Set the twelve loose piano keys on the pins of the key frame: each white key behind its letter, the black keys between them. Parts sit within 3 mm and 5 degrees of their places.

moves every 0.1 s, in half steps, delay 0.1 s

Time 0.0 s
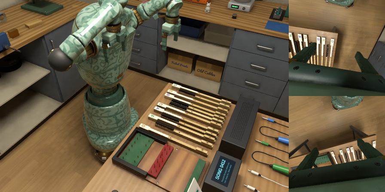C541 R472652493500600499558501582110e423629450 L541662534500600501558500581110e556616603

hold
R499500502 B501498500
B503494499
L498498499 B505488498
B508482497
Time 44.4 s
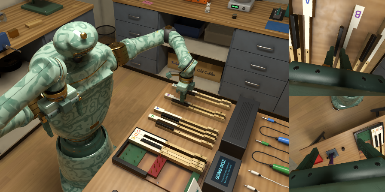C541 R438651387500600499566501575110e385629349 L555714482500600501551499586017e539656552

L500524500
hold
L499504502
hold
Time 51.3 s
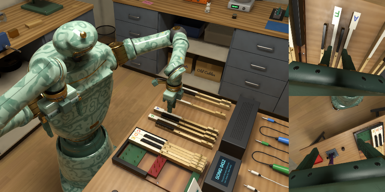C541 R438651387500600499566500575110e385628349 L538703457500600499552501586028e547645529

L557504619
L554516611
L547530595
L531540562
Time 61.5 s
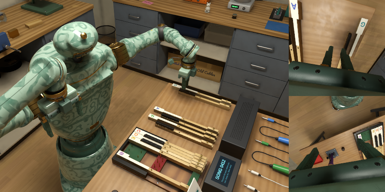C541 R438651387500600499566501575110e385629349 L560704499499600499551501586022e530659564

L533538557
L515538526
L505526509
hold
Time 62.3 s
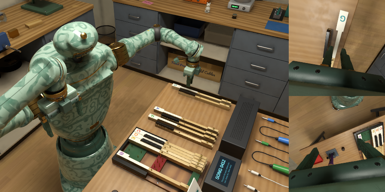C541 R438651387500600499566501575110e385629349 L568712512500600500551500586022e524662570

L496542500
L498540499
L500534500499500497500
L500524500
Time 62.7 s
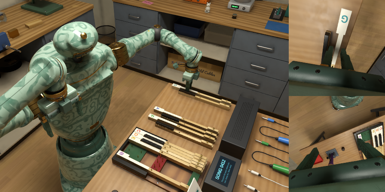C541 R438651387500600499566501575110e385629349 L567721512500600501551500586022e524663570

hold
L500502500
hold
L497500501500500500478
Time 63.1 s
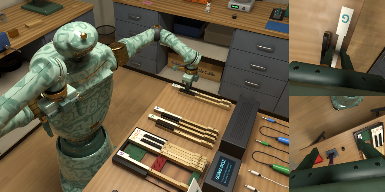C541 R438651387500600499566501575110e385629349 L567724512501600500551499586022e524663570

hold
hold
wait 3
L500472500
L498440499
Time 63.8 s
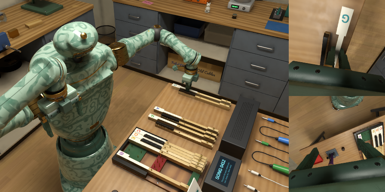C541 R438651387500600499566501575110e385629349 L567724512501600500551499586011e524663570

L492408488
L483394473
L464416440
L445450408
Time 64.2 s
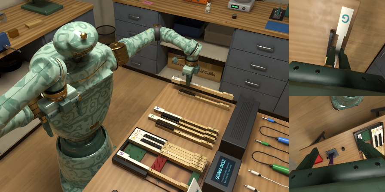C541 R438651387500600499566501575110e385629349 L565707510501600500551500586011e525661569

L435480389501500503500e555470440
L432494386e555462430
L431498385e555458419
L431500385
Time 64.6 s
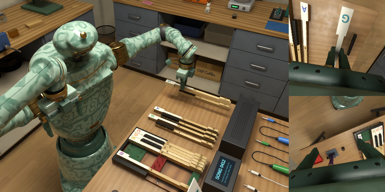C541 R438651387500600499566501575110e385628349 L553700488500600501551499586011e535655557

L431500383
L431498383
L431498385
L431500383
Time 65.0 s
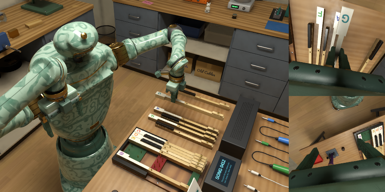C541 R438651387500600499566501575110e385628349 L539700464501600501551499586011e545647535

L431500383
L431500383
L431500383
L431500383
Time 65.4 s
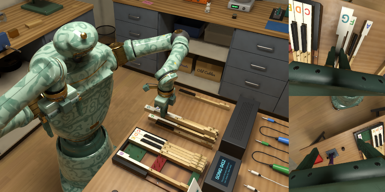C541 R438651387500600499566501575110e385628349 L525700439500600501551499586011e548641507

L432500381
L433500384498500499500
L436508392
L443518403
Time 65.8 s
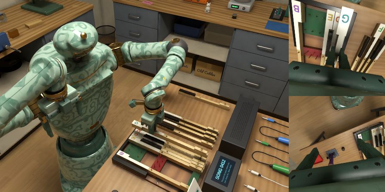C541 R438651387500600499566501575110e385628349 L509701412500600501551499586011e537638474

L462528435
L481532466
L494522489
L499508497
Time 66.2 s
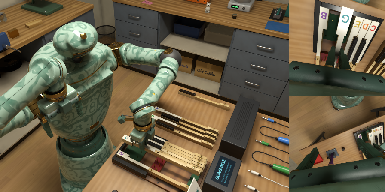C541 R438652387500600499566501575110e385628349 L503706401501600501551499586011e533641465

hold
hold
L500500500
L500504500
L501506498
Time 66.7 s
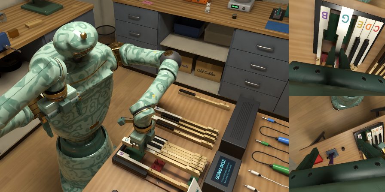C541 R438651387500600499566501575110e385629349 L503707400500600500551500586011e533642465

L503508499
L500510500
L499510502
L499510502
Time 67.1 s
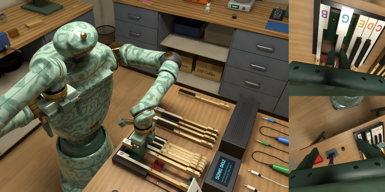C541 R438651387500600499566501575110e385629349 L503709400500600500551500586011e533644465

L500510500
L500510500
L499510502
L499510502
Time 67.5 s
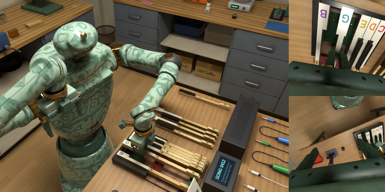C541 R438651387500600499566501575110e385629349 L503711400500600500551500586011e533645464

L500508500
L500508500
L500510500
L497510501
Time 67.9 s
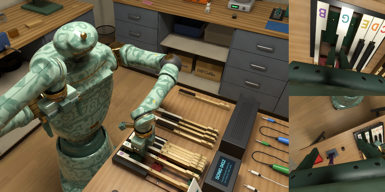C541 R438651387500600499566501575110e385629349 L503714400501600500551499586011e533646464

L497510501
L499510502
hold
hold
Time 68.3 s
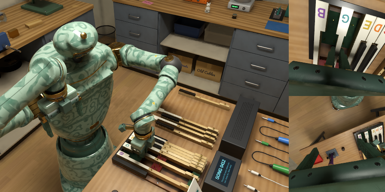C541 R438651387500600499566501575110e385629349 L503716400501600500551500586011e533648464

hold
L500500500501500503510
L500500500501500503505
hold
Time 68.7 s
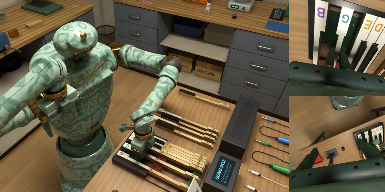C541 R438651387500600499566501575110e385629349 L503716400500600500551500586021e533648464

L499498502500500500500
hold
hold
hold
L499474502
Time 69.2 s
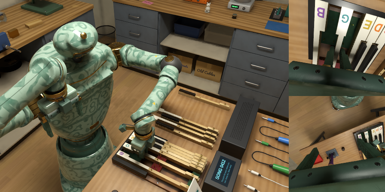C541 R438651387500600499566501575110e385629349 L503716400500600500551500586016e533648464

L501450507
L518440535
L536446569500500500503e538468572
L552464595e549482596
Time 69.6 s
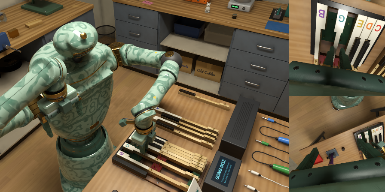C541 R438651387500600499566500575110e385629349 L504708403500600500551500586016e535642468

L556486605e549496607
L559498609
L559500609
L559500609
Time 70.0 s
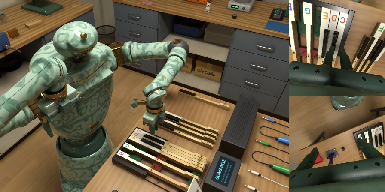C541 R438651387500600499566500575110e385629349 L516704423500600499551501586019e545641490

L559500609
L559500609
L558504606
L554514600
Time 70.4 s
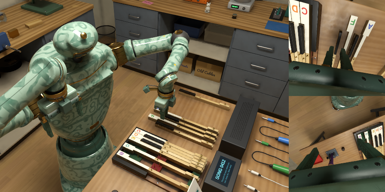C541 R438651387500600499566500575110e385629349 L529703446500600499551501586019e548643516

L547526586
L531534556502500501500
L513536527
L503522508
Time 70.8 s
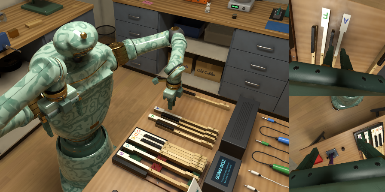C541 R438651387500600499566501575110e385629349 L538708463500600500551501586019e546650535

L501508503
hold
hold
L500516500
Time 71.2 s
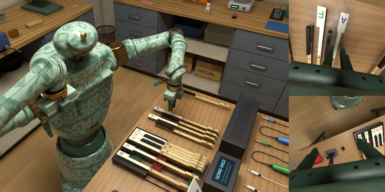C541 R438651387500600499566501575110e385629349 L539711464500600500551500586019e546651536

L501534498
L501542498
L500540500
L500534500
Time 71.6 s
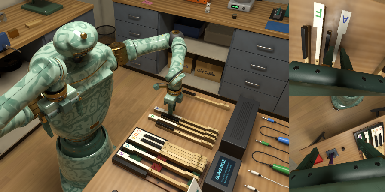C541 R438651387500600499566501575110e385629349 L539718464500600501551500586019e546654535

L500524500498500499500
hold
L497502501
hold
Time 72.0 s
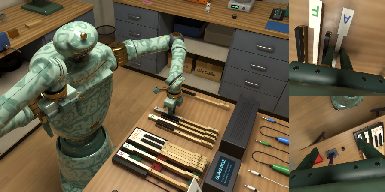C541 R438651387500600499566501575110e385629349 L539723464500600500551500586019e547656535

L499500502500500500481
hold
L500498500
hold
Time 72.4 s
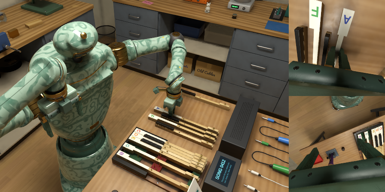C541 R438651387500600499566501575110e385629349 L539723464500600500551500586011e547656535

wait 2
L499472502
L498442499
L490412494
L477398482
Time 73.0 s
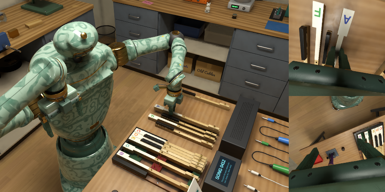C541 R438651387500600499566501575110e385629349 L539717464500600499551501586011e546654536

L450416458
L426448433
L411478418
L408492413500500500500
